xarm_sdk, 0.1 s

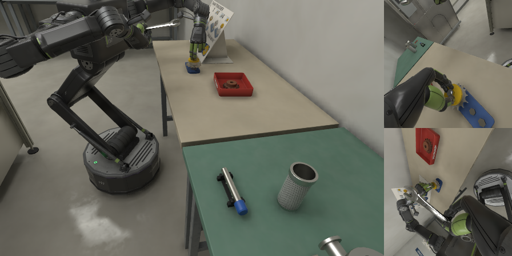R 342 -131 1103, -24 96 15, 27 21 -94, 1, tips 16 38 125, 24 54 126, 7 54 125, -10 43 55, -22 42 50. L 457 133 931, 0 -1 -100, -22 98 -1, 13, tips 16 -32 124, 25 -60 126, 6 -60 125, -10 -43 56, -22 -42 51. Base. Camera 793 -919 1325, -23 75 -61, 94 33 4
right.set_servo_cartesian([342.3, -131.3, 1103.3, -81.0, -18.1, 11.4])
right.set_gripper_position(10)
right.move_thumb(15.5, 38.0, 124.5)
right.move_index(23.7, 54.1, 126.4)
right.move_middle(7.0, 54.2, 125.5)
right.move_ring(-9.8, 43.2, 55.5)
right.move_little(-21.8, 41.6, 50.4)
left.set_servo_cartesian([456.6, 132.7, 931.2, -179.7, -0.2, -167.4])
left.set_gripper_position(116)
left.move_thumb(16.0, -32.0, 123.9)
left.move_index(24.6, -59.9, 126.0)
left.move_middle(6.3, -60.3, 124.6)
left.move_ring(-10.5, -42.5, 55.8)
left.move_little(-21.8, -41.7, 51.0)
base.move(0.0, 0.0, 0.0)

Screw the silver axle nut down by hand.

right.set_servo_cartesian([342.5, -131.4, 1103.6, -81.0, -18.2, 11.4])
right.set_gripper_position(0)
right.move_thumb(17.7, 50.3, 120.4)
right.move_index(21.3, 43.2, 121.9)
right.move_middle(6.5, 49.8, 123.5)
right.move_ring(-10.3, 42.8, 55.8)
right.move_little(-21.5, 41.6, 50.9)
left.set_servo_cartesian([457.4, 132.0, 931.2, -179.7, -0.3, -192.5])
left.set_gripper_position(2)
left.move_thumb(16.3, -42.1, 120.9)
left.move_index(22.6, -52.3, 123.5)
left.move_middle(6.2, -57.5, 123.5)
left.move_ring(-10.7, -42.8, 55.4)
left.move_little(-21.3, -41.5, 51.2)
base.move(0.1, -0.1, 0.0)
